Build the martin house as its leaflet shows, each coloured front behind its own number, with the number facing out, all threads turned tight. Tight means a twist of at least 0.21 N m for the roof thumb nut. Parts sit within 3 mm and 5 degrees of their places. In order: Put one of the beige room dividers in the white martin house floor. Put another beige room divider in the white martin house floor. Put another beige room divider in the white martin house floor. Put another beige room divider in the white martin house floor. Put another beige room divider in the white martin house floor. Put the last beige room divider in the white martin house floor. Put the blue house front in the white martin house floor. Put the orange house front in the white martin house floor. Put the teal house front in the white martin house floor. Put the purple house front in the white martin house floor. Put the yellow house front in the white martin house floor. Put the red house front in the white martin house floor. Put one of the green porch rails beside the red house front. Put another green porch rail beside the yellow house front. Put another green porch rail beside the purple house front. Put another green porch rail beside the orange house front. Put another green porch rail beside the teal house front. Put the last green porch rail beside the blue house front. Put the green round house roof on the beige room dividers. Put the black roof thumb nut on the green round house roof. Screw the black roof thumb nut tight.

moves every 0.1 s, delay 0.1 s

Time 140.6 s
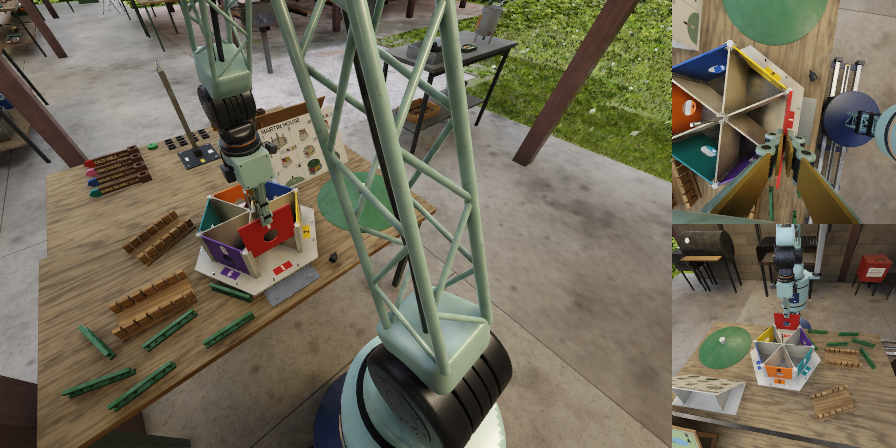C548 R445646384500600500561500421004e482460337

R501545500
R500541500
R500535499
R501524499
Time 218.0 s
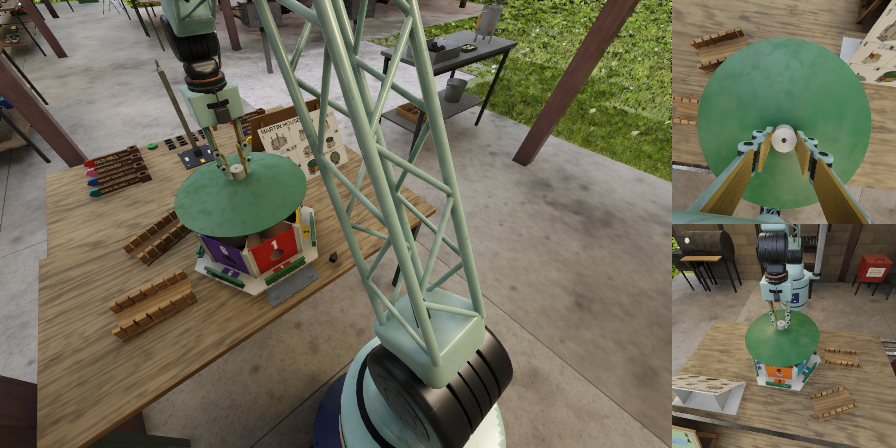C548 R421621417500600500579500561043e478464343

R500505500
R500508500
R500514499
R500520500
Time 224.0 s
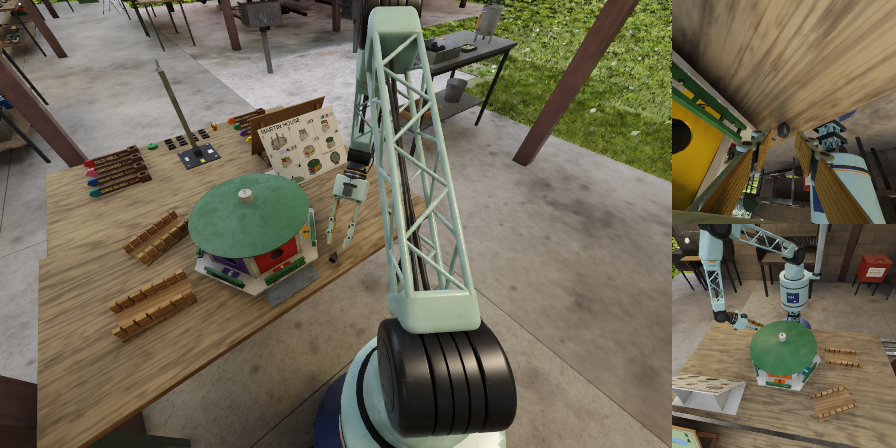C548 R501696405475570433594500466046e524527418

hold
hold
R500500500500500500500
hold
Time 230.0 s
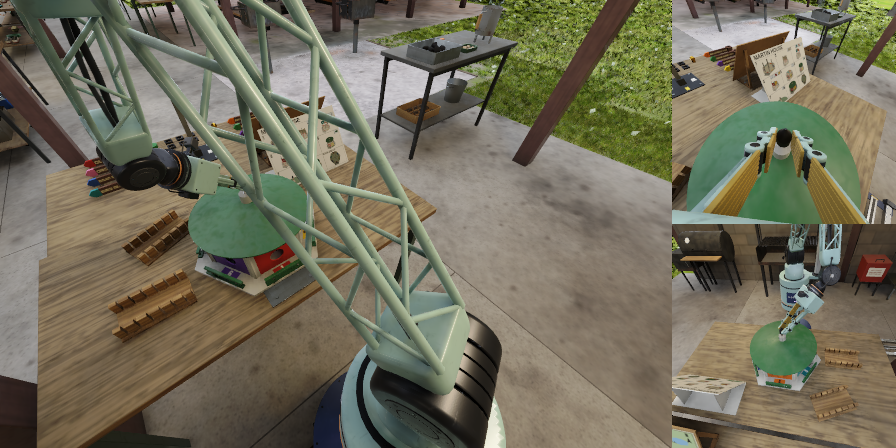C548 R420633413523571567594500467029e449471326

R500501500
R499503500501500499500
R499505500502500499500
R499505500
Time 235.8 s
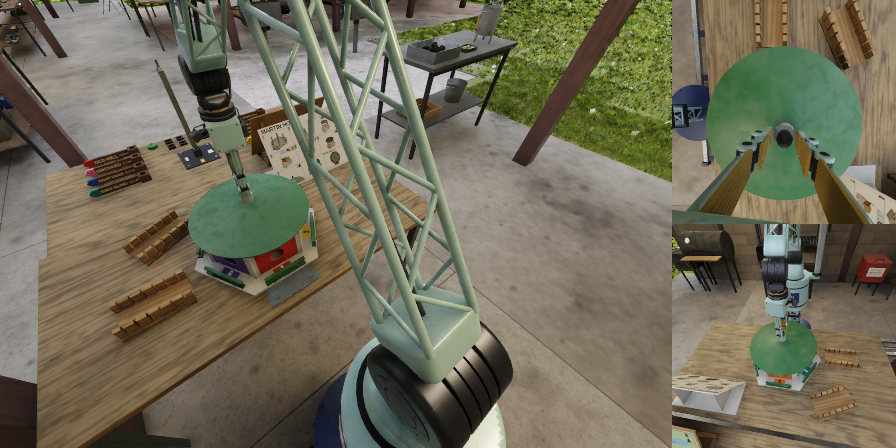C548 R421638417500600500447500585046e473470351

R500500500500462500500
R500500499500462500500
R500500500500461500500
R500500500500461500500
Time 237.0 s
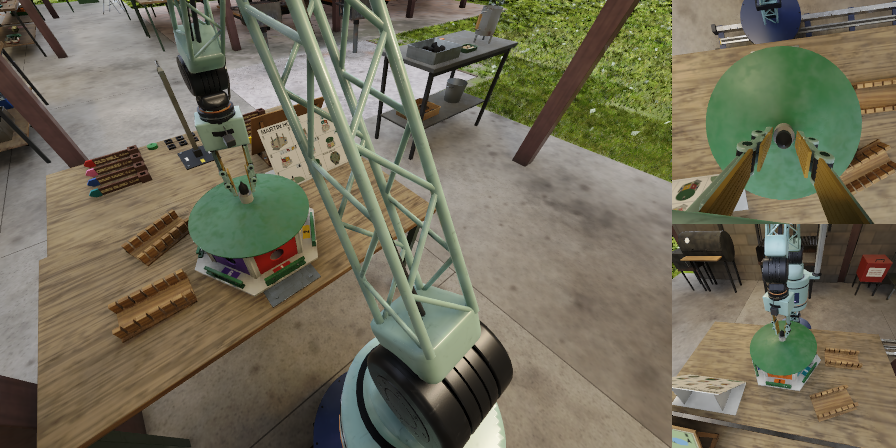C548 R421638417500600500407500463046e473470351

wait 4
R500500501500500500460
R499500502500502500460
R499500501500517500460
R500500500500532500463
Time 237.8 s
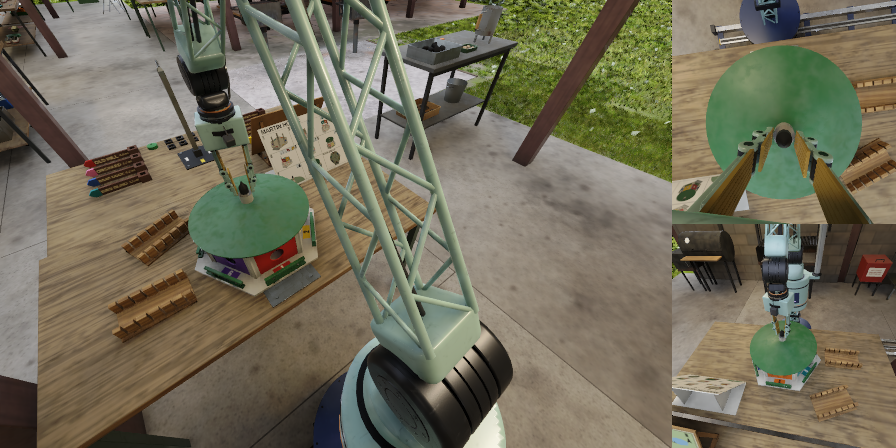C548 R421638417500600500407500464037e472471351

R500500499500538500500
R500500499500540500500
R500500499500540500500
R500500500500539500500
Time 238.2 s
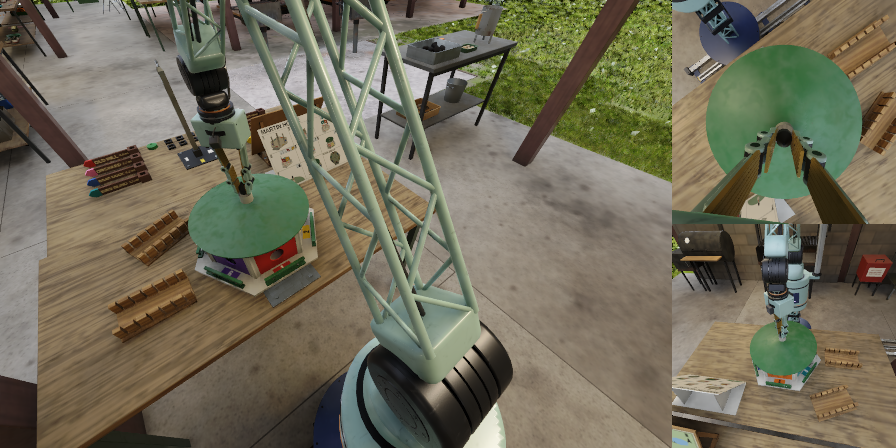C548 R421638417500600500402500518028e472471351

R499500500499539500500
R499500500500539500500
R499500500500539500500
R499500500500539500500
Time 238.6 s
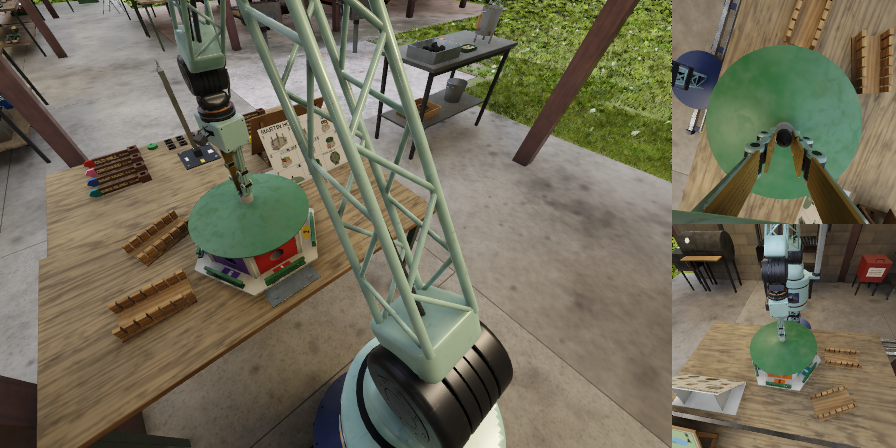C548 R421638417500600500430500571028e472471351

R499500500499540500500
R499500500500540500500
R499500500500539500500
R499500500500539500500
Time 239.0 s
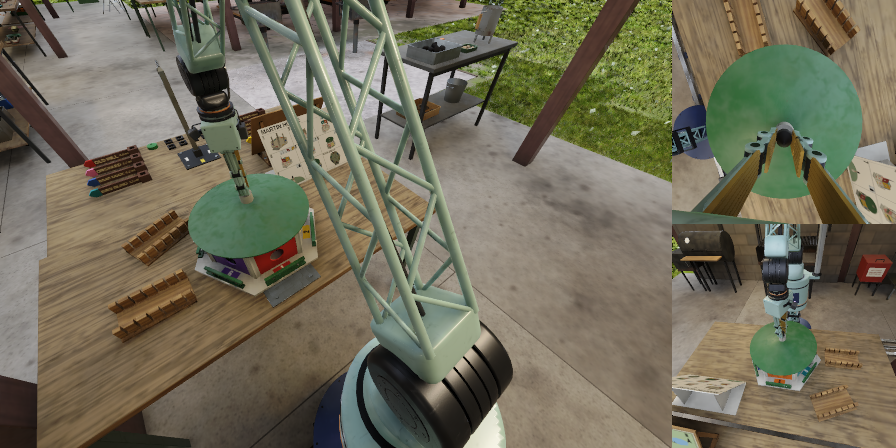C548 R421638417500600500483500599028e472471351

R499500500500539501500
R499500501500539501500
R499500501500539500500
R499500501500539500500
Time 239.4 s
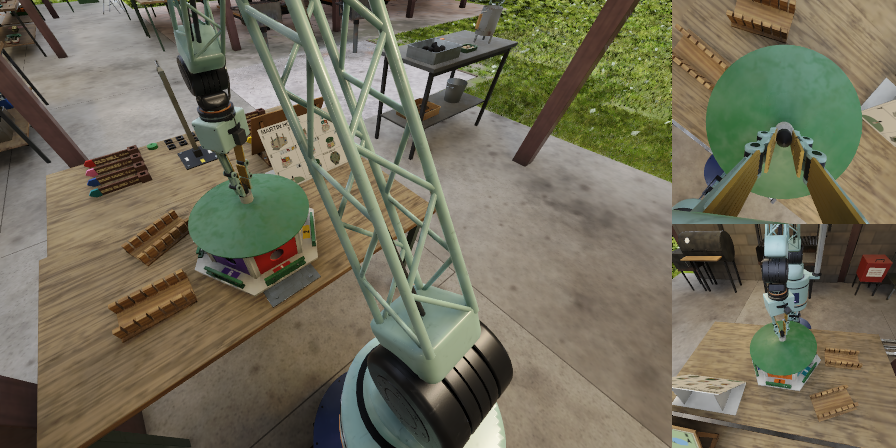C548 R421638417500600500542500591028e472471351

R499500501500539500500
R499500501500539500500
R499500501500539500500
R499500501501540501500
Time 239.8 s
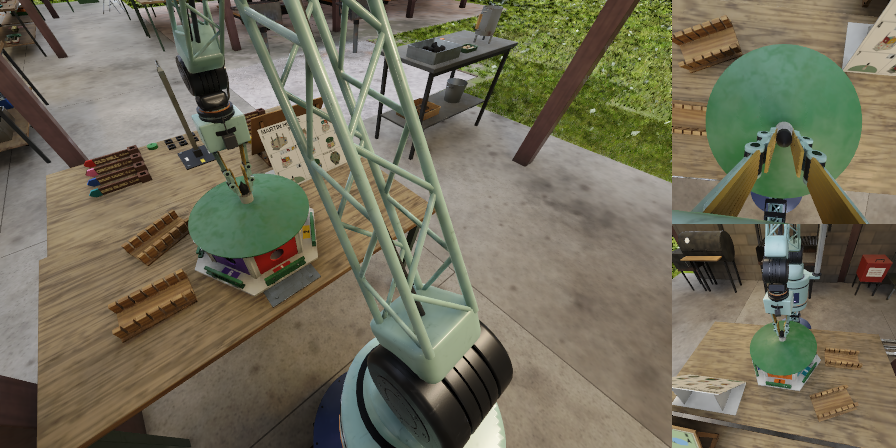C548 R421638417501600499586500551028e472471351

R499500501501540500500
R499500501500539500500
R500500501500539500500
R500500501501539500500
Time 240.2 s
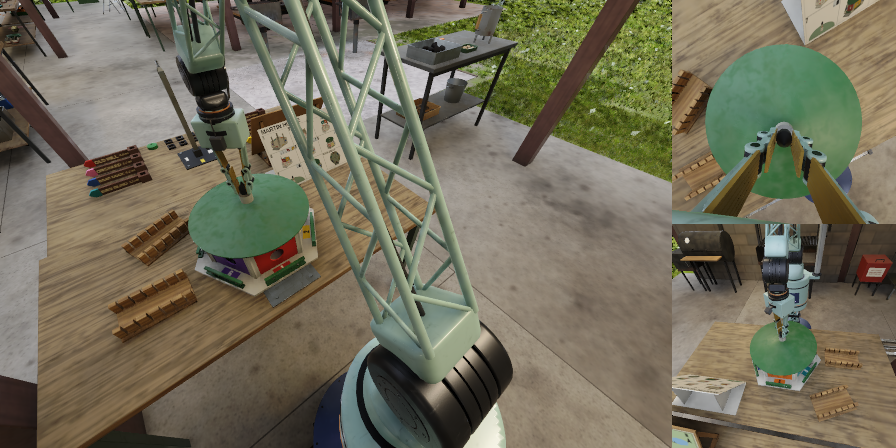C548 R421638417500600499600500492028e472471351

R500500501501539500500
R500500501500539500500
R500500501500539500500
R500500501500539500500
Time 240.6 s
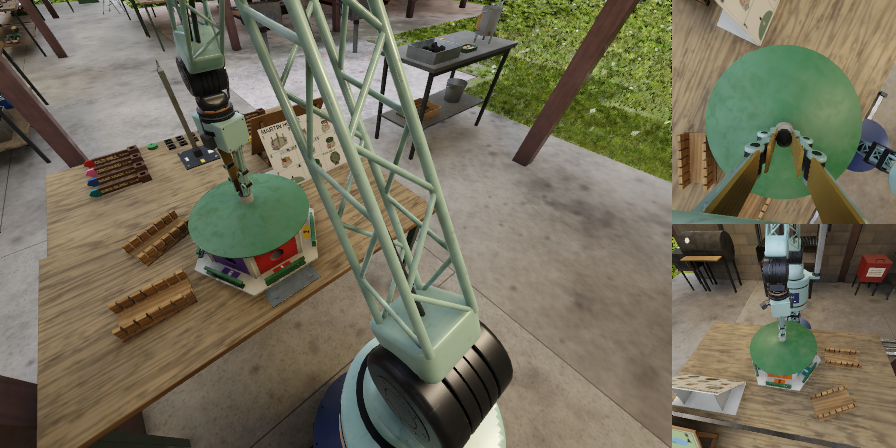C548 R421639417500600500577500436028e472471351

R500500501500540500500
R500500501500540500500
R501500501500539500500
R501500501500539500500
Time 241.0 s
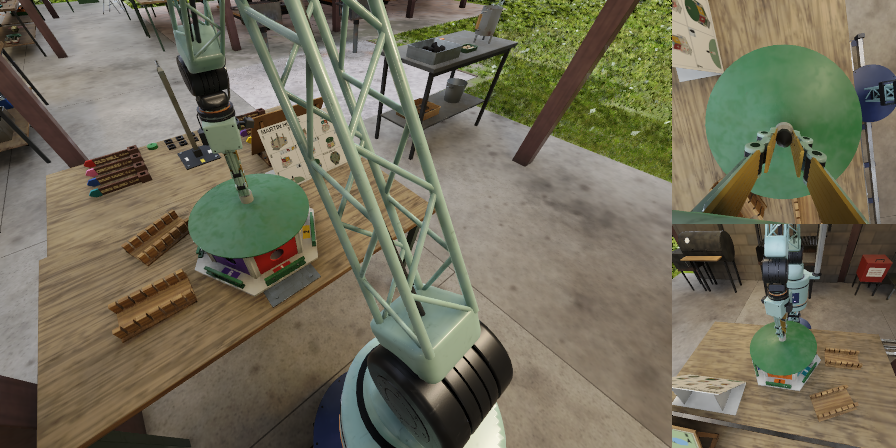C548 R421639417500600500526500404028e472471351

R501500500500539500500
R500500500500539499500
R500500500500539499500
R501500500500534500500
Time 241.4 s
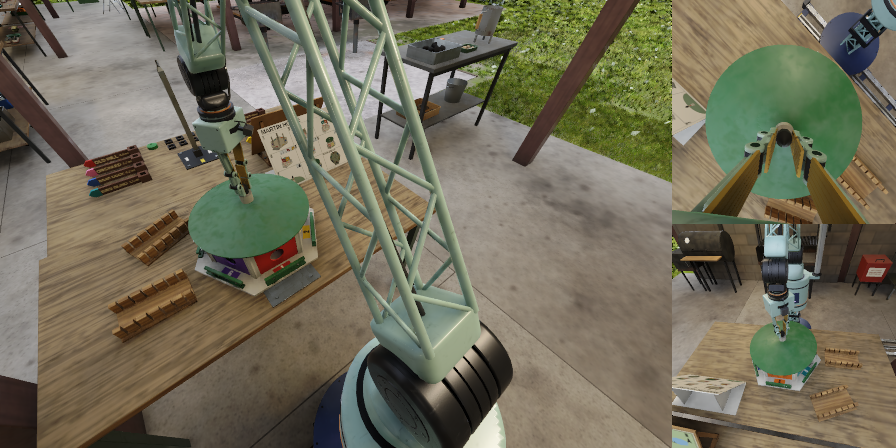C548 R421639417500600500467500406028e472471351

R501500500500519501500
R501500500500506500500
hold
hold
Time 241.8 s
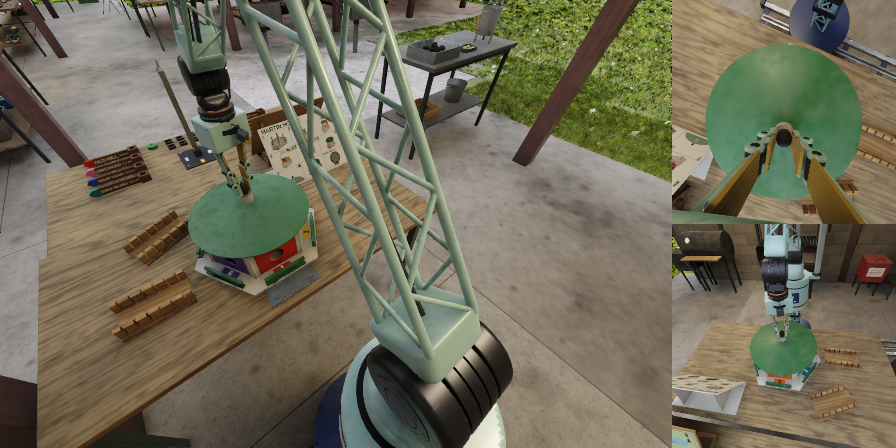C548 R421639417500600500438500421028e472471351

R500500500500499500510
R500500500500499500508
hold
hold
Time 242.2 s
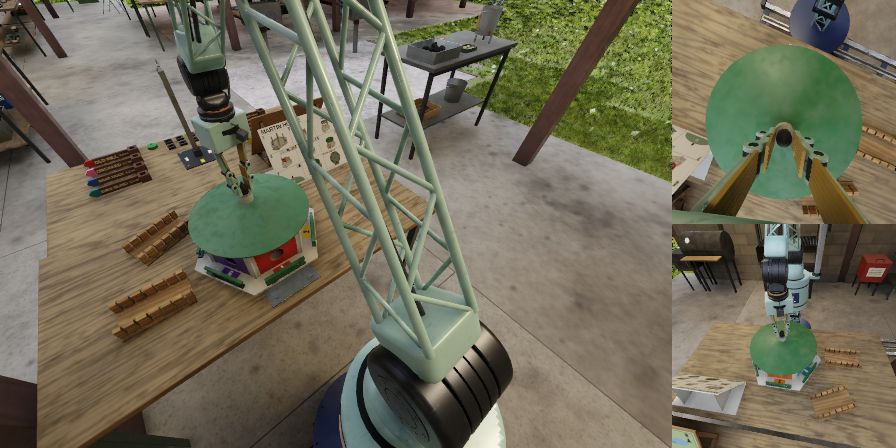C548 R421639417500600500439500421038e472471351

R500500500500495500500
R500500500500480500500
R500500500500466500500
R500500500500461500500
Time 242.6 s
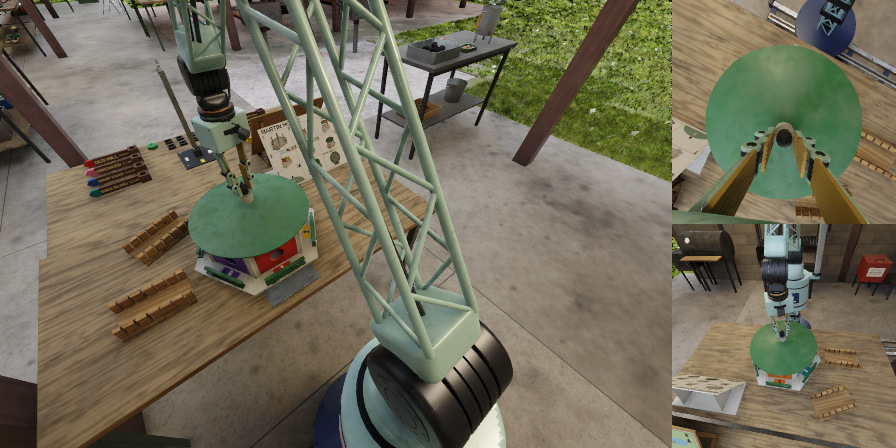C548 R421639417500600500450500413036e472471351

R500500500500461500500
R500500500500461500500
R500500500500461500500
R500500500500460500500
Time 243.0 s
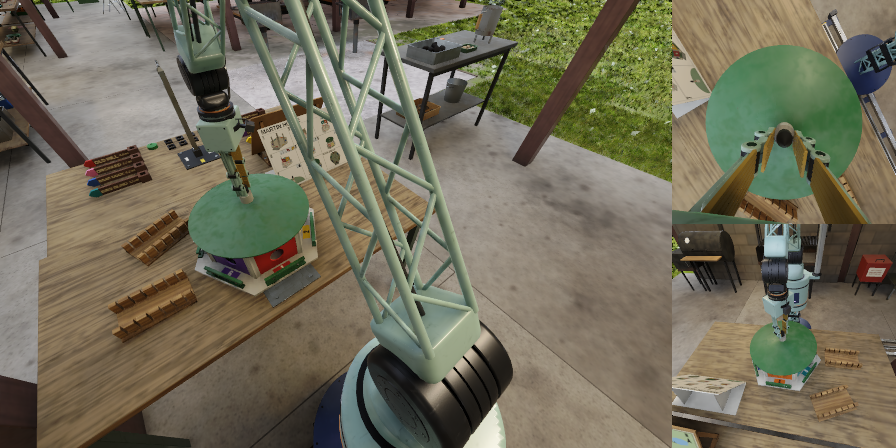C548 R421639417500600500508500400036e472471351

R500500500500460500500
R500500500500461500500
R500500500500461500500
R500500500500461500500
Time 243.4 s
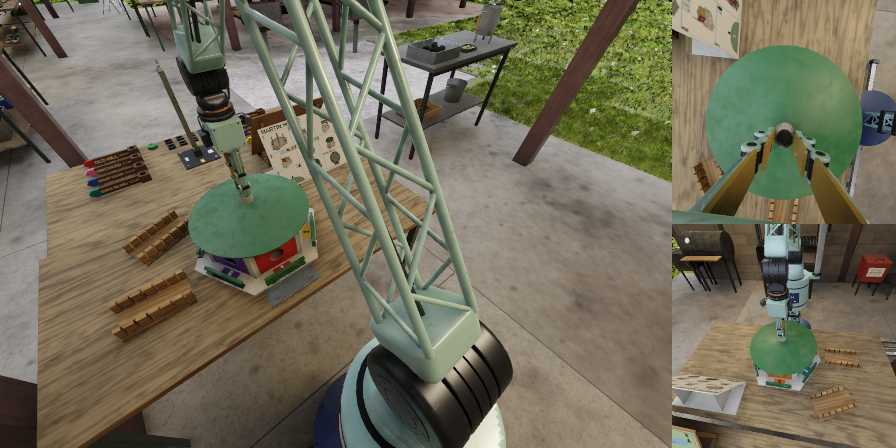C548 R421639417500600500564500423036e472471351

R500500500500461500500
R500500500500461500500
R500500500500461500500
R500500500500461500500
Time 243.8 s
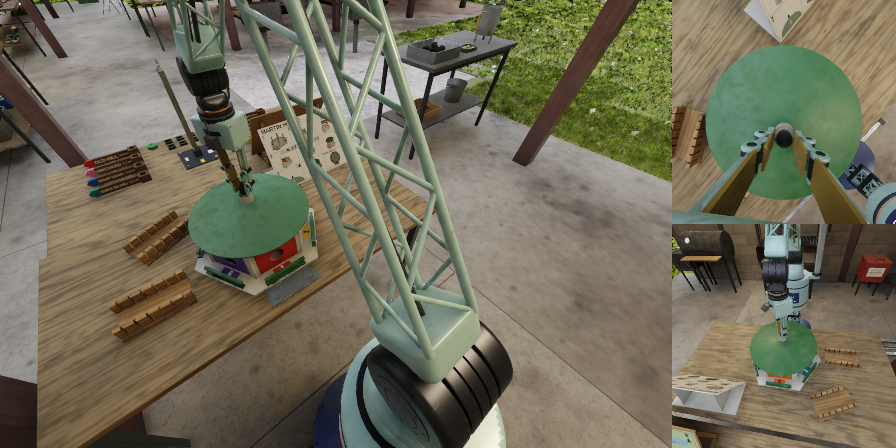C548 R421639417500600500597500474036e472471351

R500500500500461500500
R500500500500461500500
R500500500500461500500
R500500500500460500500
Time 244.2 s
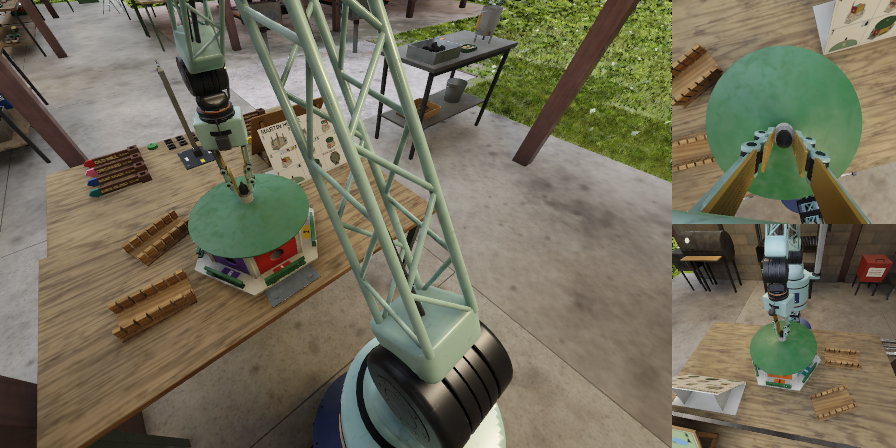C548 R421639417500600500594500533036e472471351

R500500500500461500500
R500500500500461500500
R500500500500461500500
R500500500500461500500
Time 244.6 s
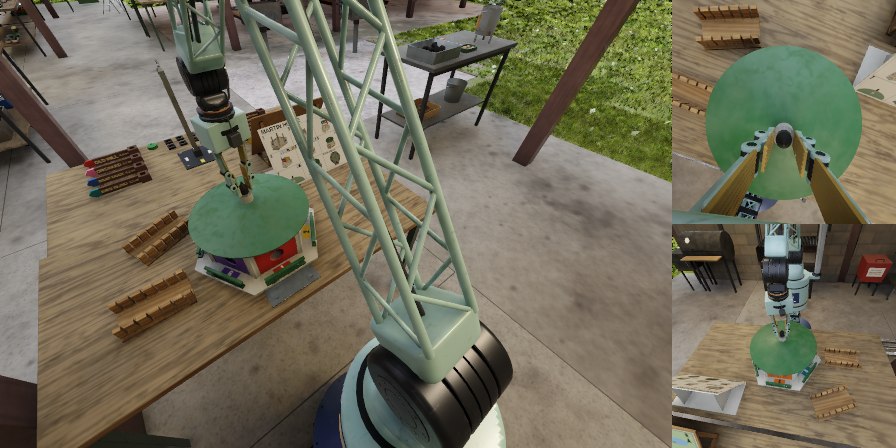C548 R421639417500600500558500582036e472471351

R500500500500461500500
R500500500500461500500
R500500500500461500500
R500500500500460500500
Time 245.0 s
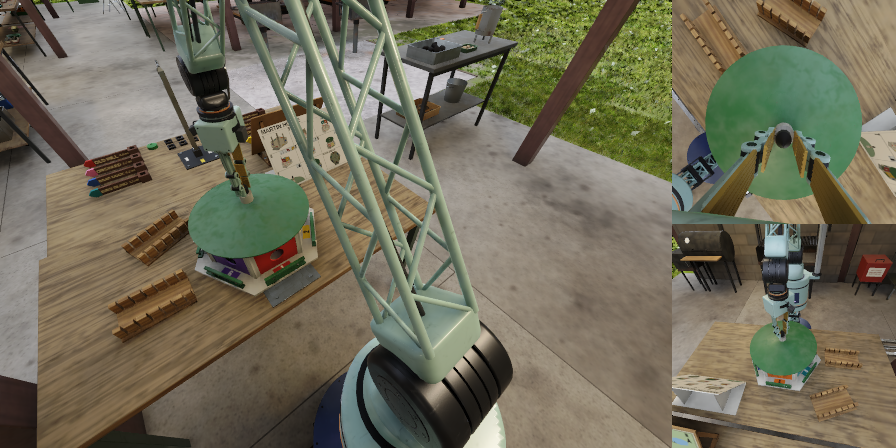C548 R421639417500600500501500600036e472471351

R500500500500460500500
R500501500500461500500
R500501500500461500500
R500500500500461500500
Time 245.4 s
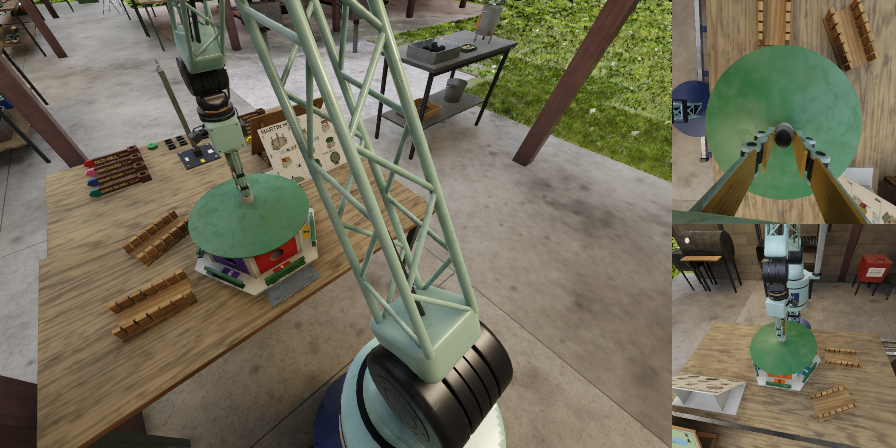C548 R421639417500600500443500582036e472471351

R501499500500461500500
R500500500500461500500
R500500500500461500500
R500500500500461500500
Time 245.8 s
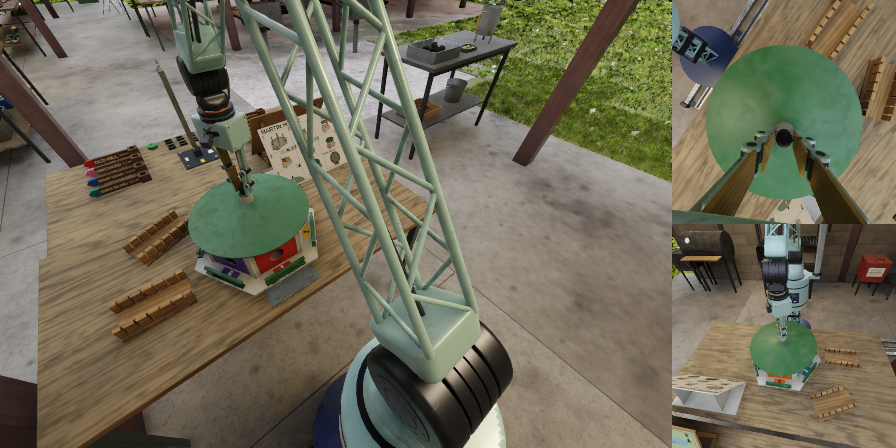C548 R421639417500600500406500535036e472471351

R500500500500461500500
R500500500500461500500
R500500500500468500500
R500500500500484500500
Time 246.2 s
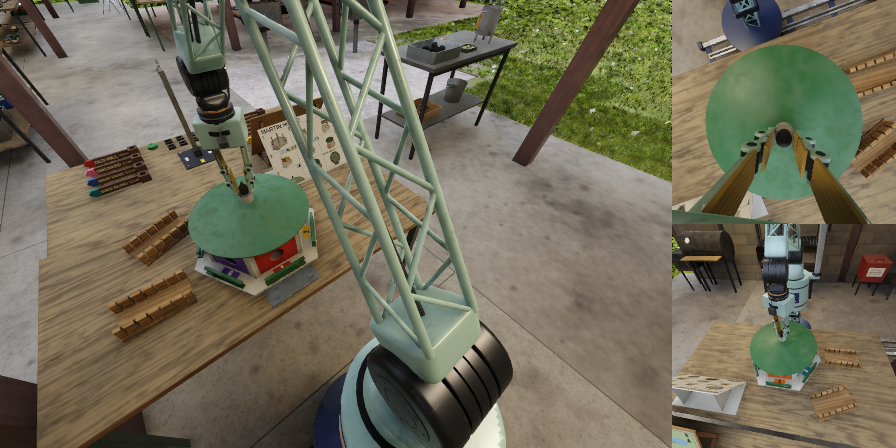C548 R421639417500600500403500476036e472471351

R500500500
hold
R500500500500501500463
hold
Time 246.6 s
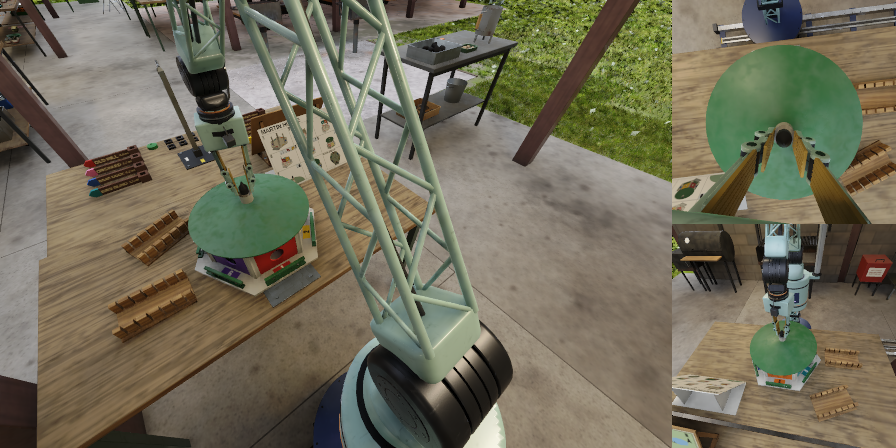C548 R421639417500600500408500462036e472471351

R500500500
hold
hold
hold
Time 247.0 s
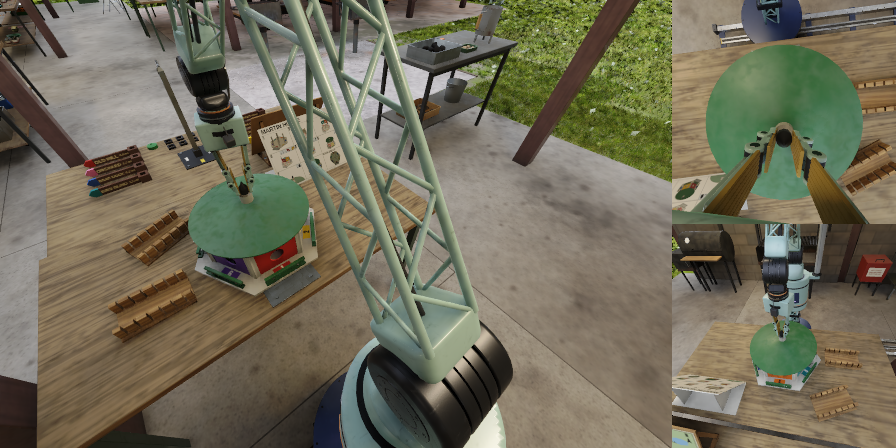C548 R421639417500600500407500462028e472471351

R500500499500507500500
R500500499500523500500
R500500500500536500500
R500500500500540500500
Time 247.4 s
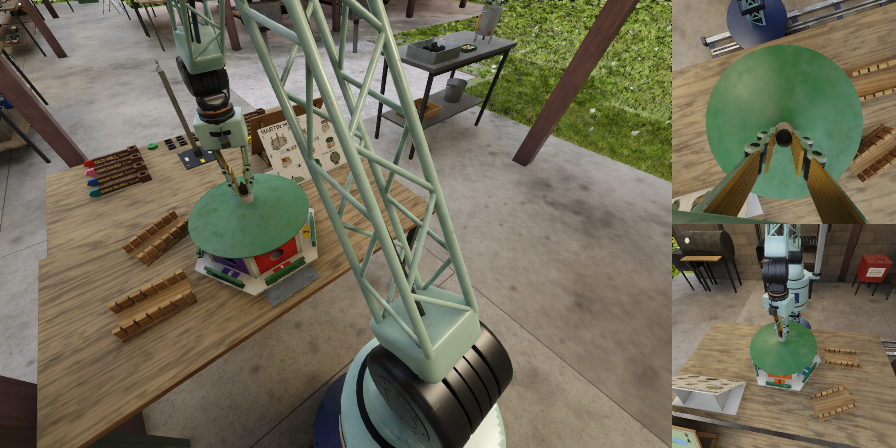C548 R421639417500600500401500485028e472471351

R500500499500540500500
R500500499500539500500
R500500499500539500500
R499500500500539500500
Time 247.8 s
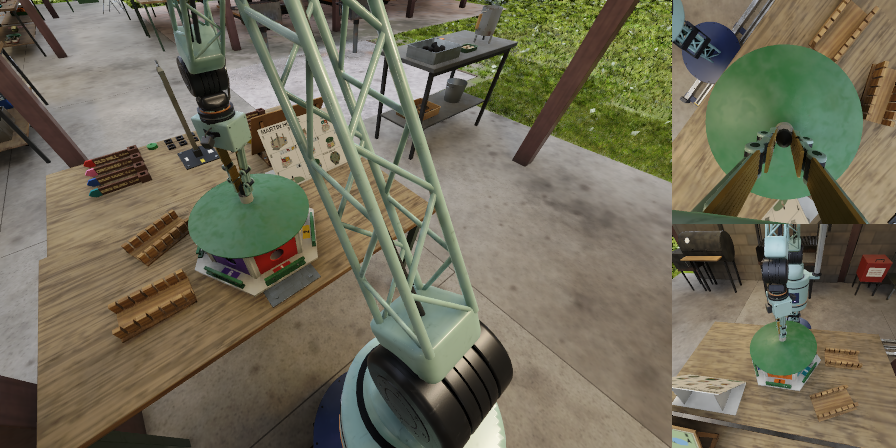C548 R421639417500600500411500545028e472471351

R499500500500539500500
R499500500500539500500
R499500500500539500500
R499500500500539500500
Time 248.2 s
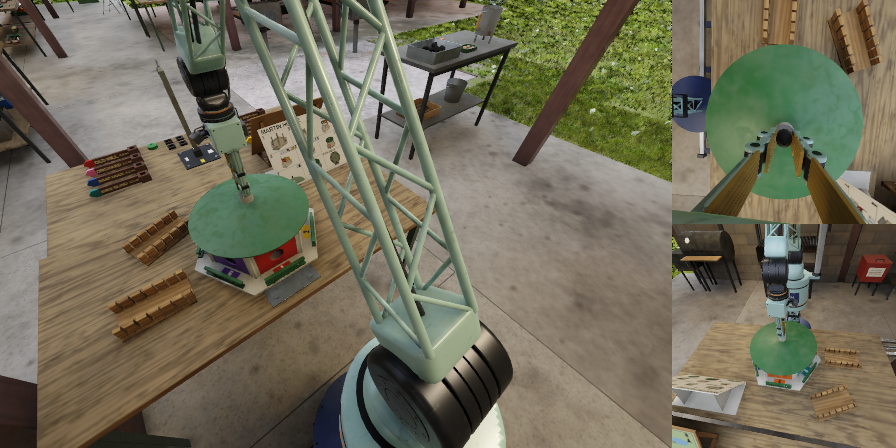C548 R421639417500600500452500588028e472471351

R499500500500540500500
R499500500500540500500
R499500500500539500500
R499500500500539500500
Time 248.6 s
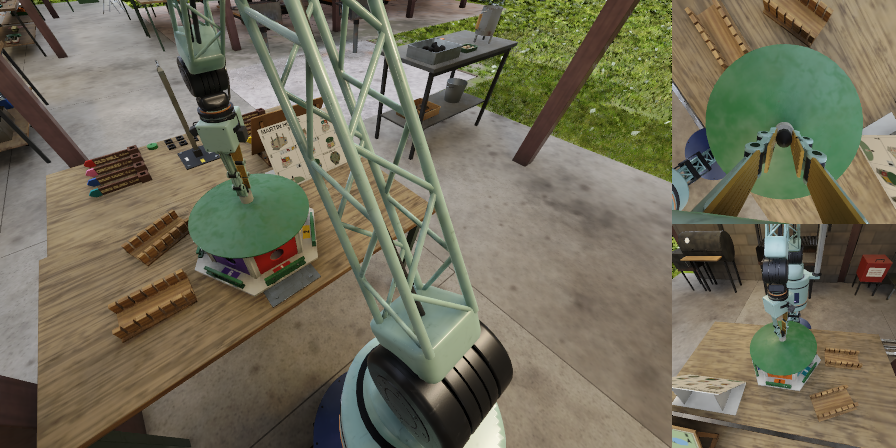C548 R421639417500600500511500599028e472471351

R499500501500539500500
R499500501500539500500
R499500501500539500500
R499500501500539500500
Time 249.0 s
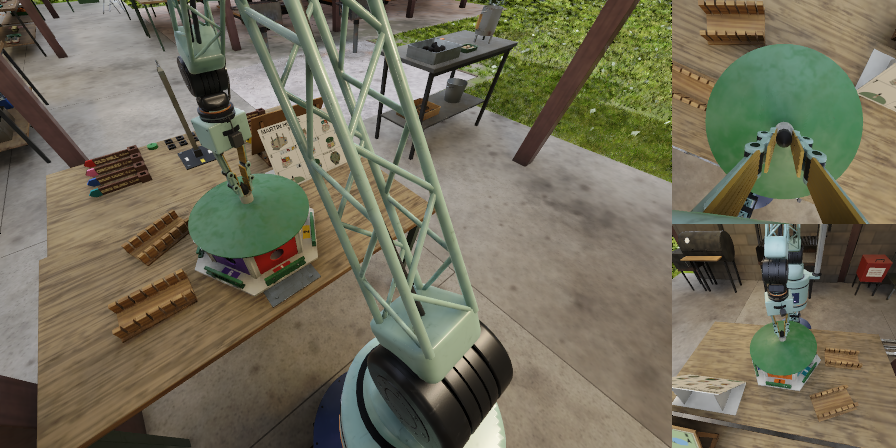C548 R421639417500600499566500575028e472471351

R499500501501539500500
R499500501501540500500
R499500501500540500500
R499500501500539500500
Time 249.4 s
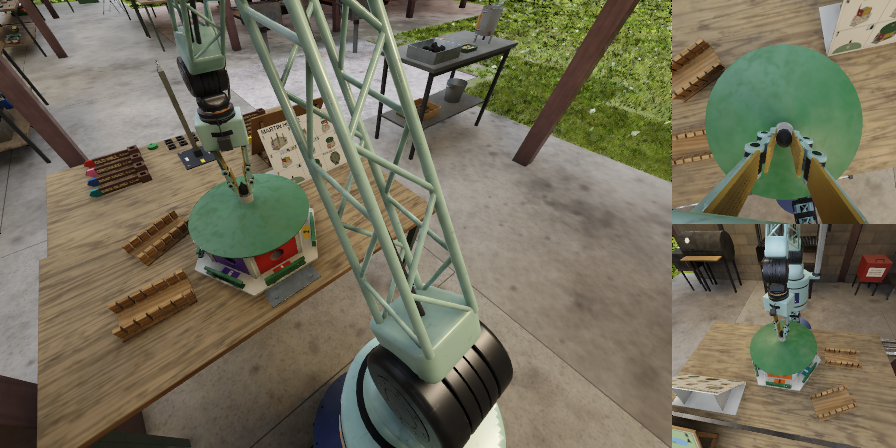C548 R421639417500600500597500524028e472471351

R500500501500539500500
R500500501500539500500
R500500501500539500500
R500500501501539500500
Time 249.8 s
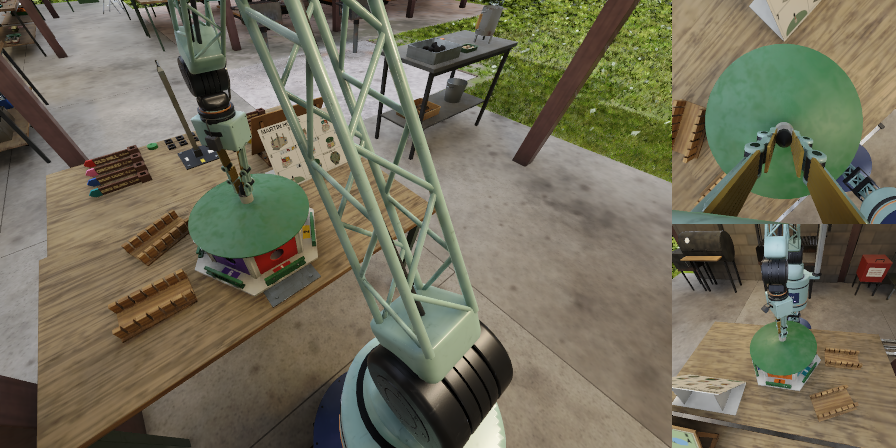C548 R421639417500600499593500464028e472471351

R500500501500540500500
R500500501500540500500
R500500501500539500500
R500500501500539499500
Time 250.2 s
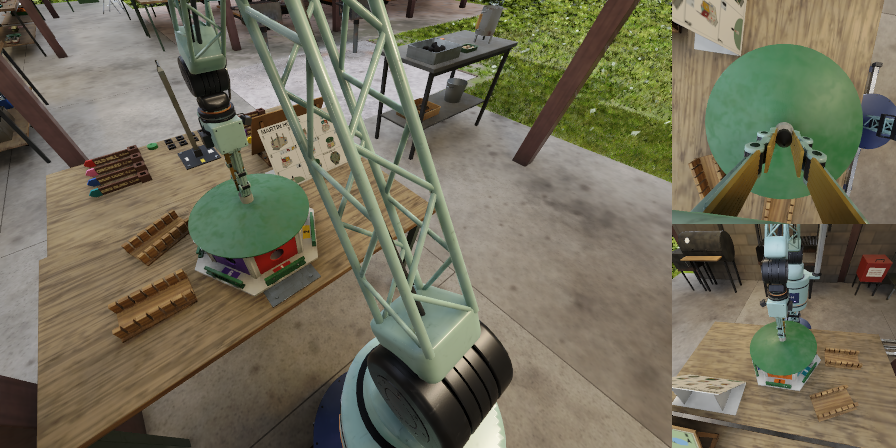C548 R421639417500600500550500413028e472471351

R500500501500539499500
R500500501500539500500
R501500500500539500500
R501500500500539500500
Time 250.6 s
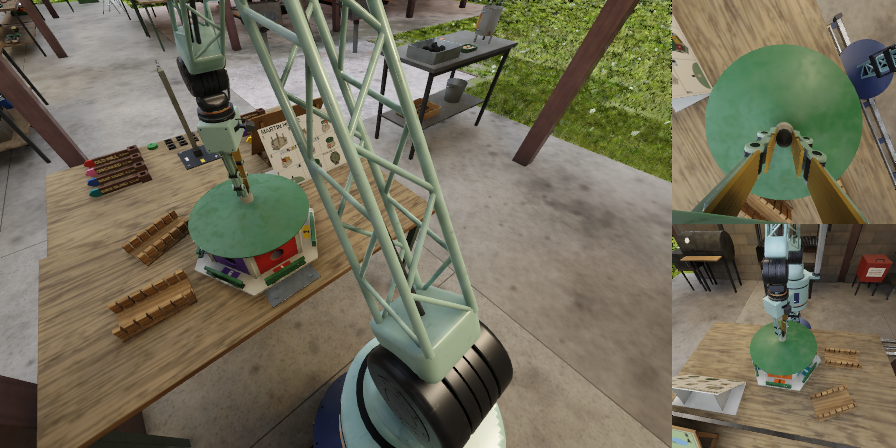C548 R421639417500600500499500400028e472471351

R501500500500539500500
R501500500500540500500
R500500500500529499500
R500500500500512500500
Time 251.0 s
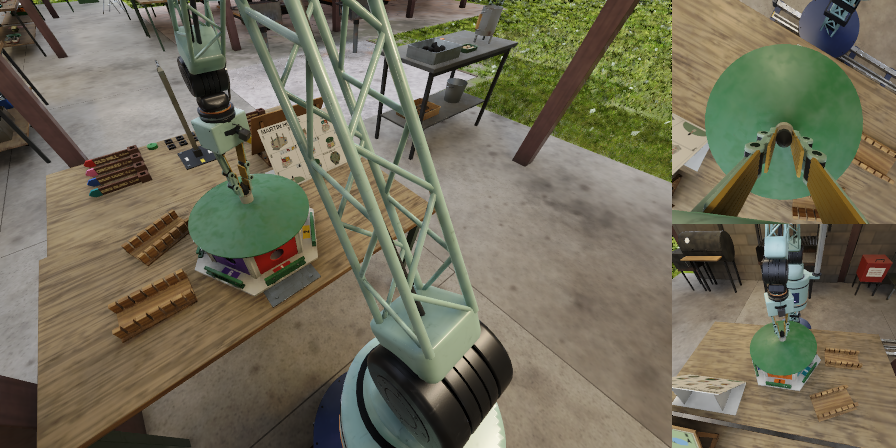C548 R421639417500600500443500418028e472471351

hold
R501500500500500500500
hold
R500500500500500500510
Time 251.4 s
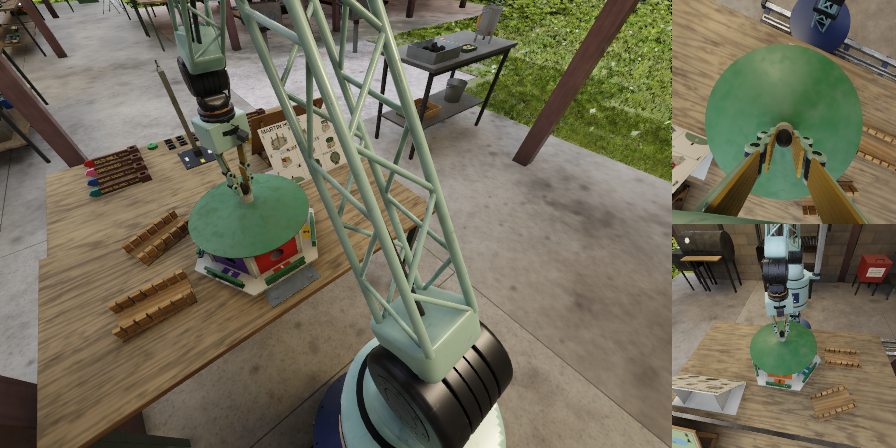C548 R421639417500600500439500421028e472471351

R500500500500500500508
hold
hold
hold
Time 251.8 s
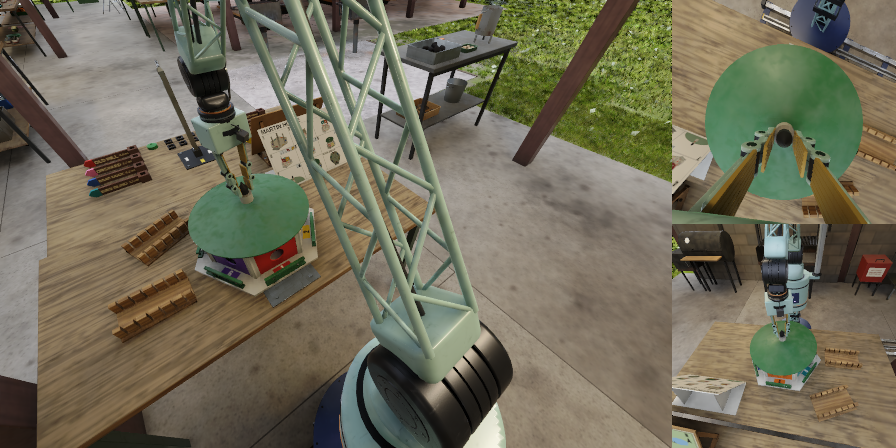C548 R421639417500600500439500421037e472471351

R500500500500489500500
R500500500500473500500
R500500500500463500500
R500500500500461500500
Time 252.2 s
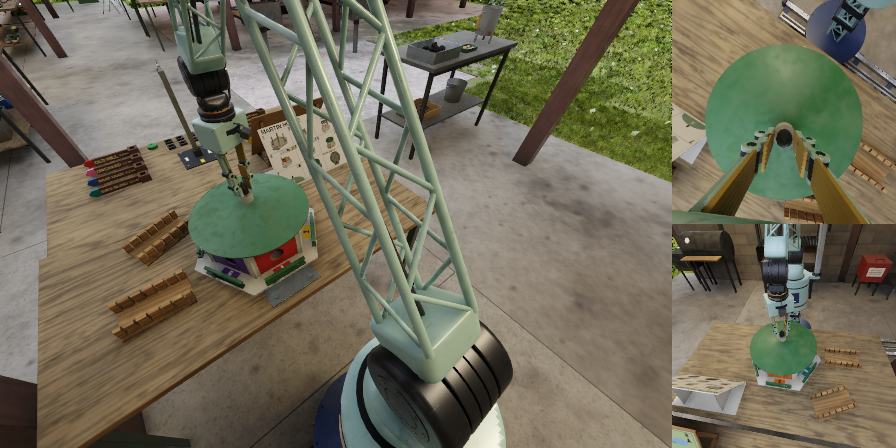C548 R421639417500600500462500407037e472471351

R500500500500461500500
R500500500500461500500
R500500500500461500500
R500500500500460500500
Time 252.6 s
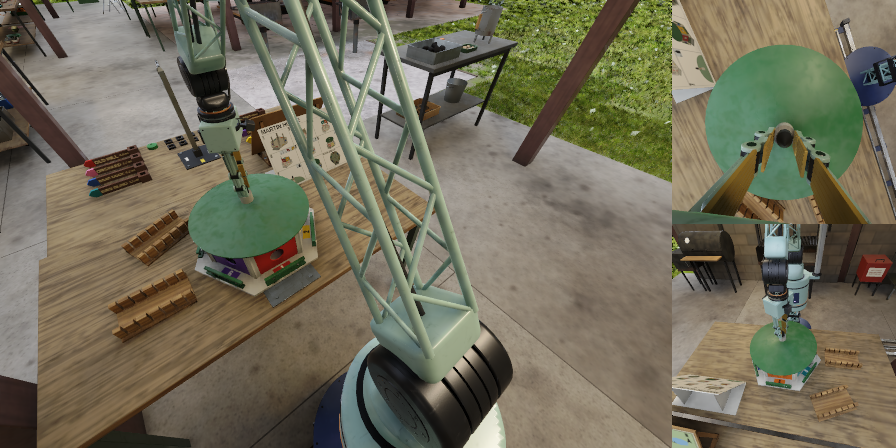C548 R421639417500600500522500402037e472471351

R500500500500460500500
R500500500500461500500
R500500500500461500500
R500500500500461500500
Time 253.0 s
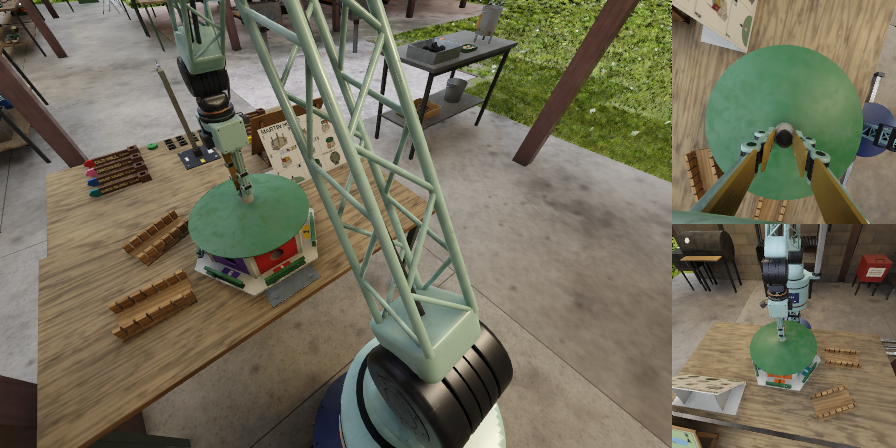C548 R421639417500600500574500433037e472471351

R500500500500461500500
R500500500500461500500
R500500500500461500500
R500500500500461500500
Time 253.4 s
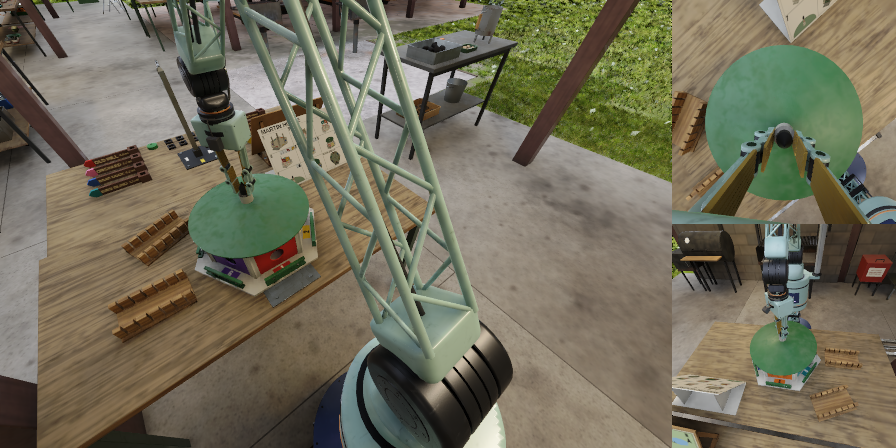C548 R421639417500600500599500487037e472471351

R500500500500461500500
R500500500500461500500
R500500500500461500500
R500500500500461500500
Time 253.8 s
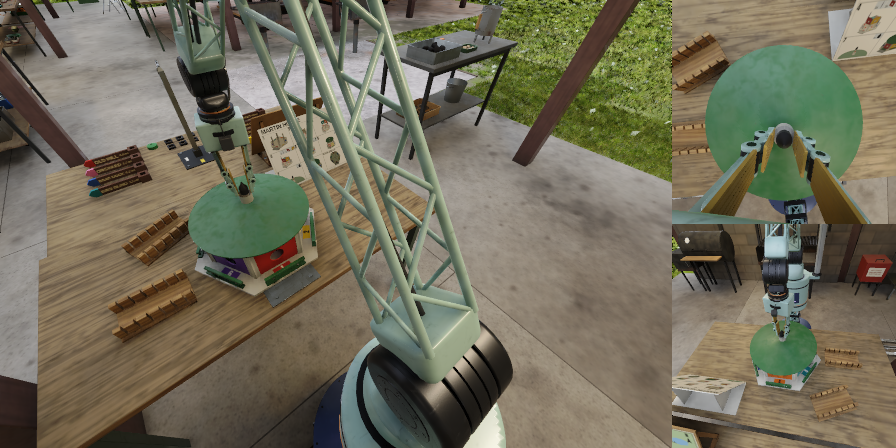C548 R421639417500600500589500546037e472471351

R500500500500460500500
R500500500500460500500
R500500500500461500500
R500500500500461500500
